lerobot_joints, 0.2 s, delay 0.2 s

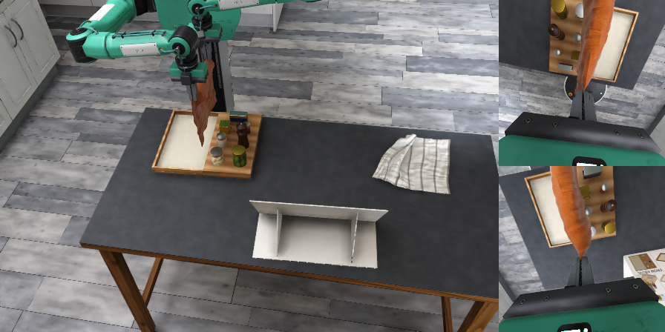R joints 97 19 -82 89 96 -101 -96, 598 -26 343, 1 0 -100, 23 97 0, 2. L joints 117 23 -95 124 114 -82 85, 380 24 343, 0 1 -100, -22 -98 -1, 2. Torso joints 671. Base. Camera 1866 130 1363, -68 0 -74, 7 100 -6
{"right_j1.pos": 97.3, "right_j2.pos": 19.0, "right_j3.pos": -81.8, "right_j4.pos": 88.5, "right_j5.pos": 95.8, "right_j6.pos": -100.5, "right_j7.pos": -96.2, "right_grip.pos": 2, "left_j1.pos": 116.8, "left_j2.pos": 23.2, "left_j3.pos": -94.8, "left_j4.pos": 123.8, "left_j5.pos": 113.7, "left_j6.pos": -82.2, "left_j7.pos": 85.2, "left_grip.pos": 2, "t1.pos": 671.3, "forward.pos": 0.0, "left.pos": 0.0, "turn_left.pos": 0.0}

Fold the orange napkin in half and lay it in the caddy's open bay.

{"right_j1.pos": 92.6, "right_j2.pos": 22.3, "right_j3.pos": -86.2, "right_j4.pos": 92.9, "right_j5.pos": 92.2, "right_j6.pos": -94.5, "right_j7.pos": -96.0, "right_grip.pos": 0, "left_j1.pos": 111.0, "left_j2.pos": 19.3, "left_j3.pos": -100.7, "left_j4.pos": 125.5, "left_j5.pos": 104.2, "left_j6.pos": -76.3, "left_j7.pos": 89.8, "left_grip.pos": 2, "t1.pos": 669.1, "forward.pos": 0.0, "left.pos": -0.1, "turn_left.pos": 0.0}
